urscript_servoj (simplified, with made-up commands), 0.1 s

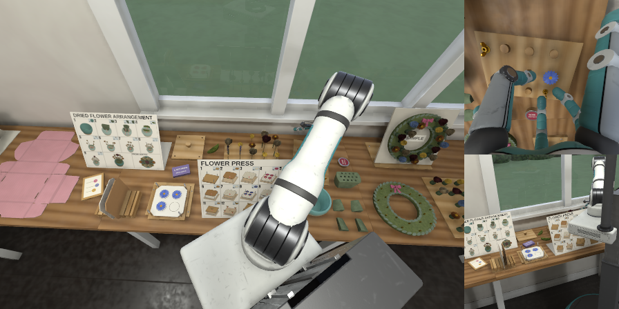R joints 64 60 75 4 48 25, 348 -558 109, 2 6 -100, -3 -100 -6, 42, tips 0 -29 146, 113 -36 129, 17 23 147, -17 23 147, -113 -36 129. Torso joints 807. Base. Camera 3 145 943, 49 -30 -82, -52 -86 0
servoj([1.1147, 1.0400, 1.3160, 0.0673, 0.8319, 0.4385])
rq_move(188)
set_thumb([0.000, -0.029, 0.146])
set_index([0.113, -0.036, 0.129])
set_middle([0.017, 0.023, 0.147])
set_ring([-0.017, 0.023, 0.147])
set_little([-0.113, -0.036, 0.129])
set_torso([0.807])
set_base([0.000, 0.000, 0.0000])

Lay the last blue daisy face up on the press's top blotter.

servoj([1.1094, 1.1650, 1.1926, 0.0155, 0.7918, 0.4402])
rq_move(187)
set_index([0.113, -0.036, 0.130])
set_ring([-0.017, 0.023, 0.146])
set_little([-0.112, -0.036, 0.130])
set_base([0.000, 0.000, 0.0003])
